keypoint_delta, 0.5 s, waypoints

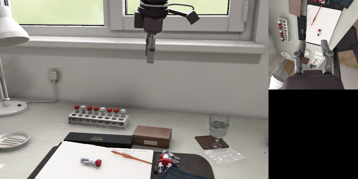R 36 125 668, -6 98 21, 4 21 -98, 33. Camera 459, 0 30 95, 100 1 0

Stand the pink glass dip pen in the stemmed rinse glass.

R483497499518488521489494545
